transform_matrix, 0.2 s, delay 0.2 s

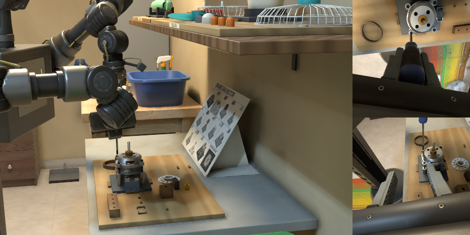R 460 -242 240, -34 81 -47, 90 42 7, 52. L 422 -33 252, 0 -1 -100, -2 -100 1, 29. Base. Camera 822 -1457 558, -14 96 -22, 99 14 -1
right matrix: -0.259 0.902 -0.345 0.460 0.397 0.425 0.813 -0.242 0.880 0.074 -0.469 0.240; gripper: 0.052
left matrix: 1.000 -0.016 0.002 0.422 -0.016 -1.000 -0.012 -0.033 0.002 0.012 -1.000 0.252; gripper: 0.029
base: 0.000 0.000 0.000

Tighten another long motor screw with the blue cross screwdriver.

right matrix: -0.260 0.902 -0.345 0.459 0.397 0.425 0.814 -0.242 0.880 0.074 -0.468 0.239
left matrix: 0.533 0.846 -0.001 0.421 0.846 -0.533 -0.012 -0.034 -0.010 0.005 -1.000 0.252; gripper: 0.001
